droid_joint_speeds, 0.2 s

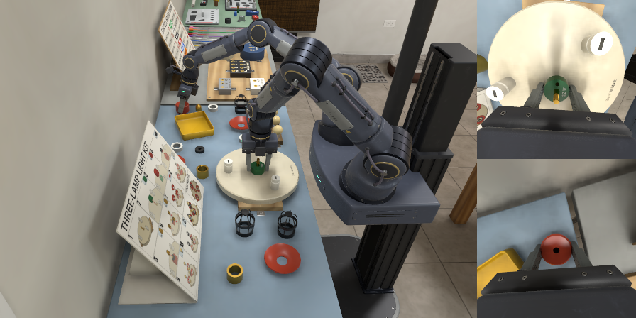R joints 25 61 -6 48 -11 47 -11, 647 -485 22, 25 -5 -97, -20 -98 0, 56. L joints -21 50 16 110 -46 43 -18, 367 -16 57, 0 1 -100, -100 2 0, 50. Torso joints 523. Base. Camera 504 967 854, -6 -79 -61, -100 5 2

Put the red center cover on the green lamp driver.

[0.00, 0.00, 0.00, 0.00, 0.00, 0.00, 0.00, 0.59, 0.00, 0.00, 0.00, 0.00, 0.00, 0.00, 0.00, 0.45, 0.000, 0.000, 0.000, 0.00]
